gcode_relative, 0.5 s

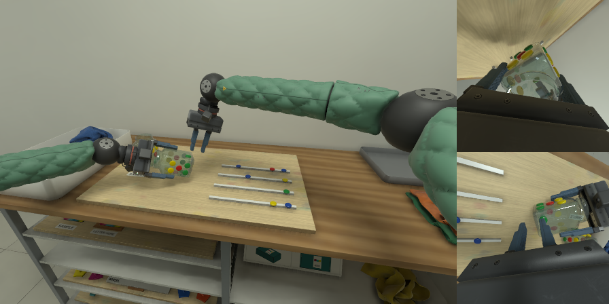R 731 336 954, -18 24 -95, -52 79 31, 27. L 699 425 900, 55 -76 -34, 71 22 66, 100. Camera 149 37 1264, 85 27 -45, 31 -95 0

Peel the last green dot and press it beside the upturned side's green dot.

T1 G91 G1 X8.9 Y-117.5 Z-27.7 A-6.1 B-3.3 C-8.9 S31.3
T2 G91 G1 X-0.2 Y0.3 Z0.0 A0.0 B0.0 C0.0 S89.7
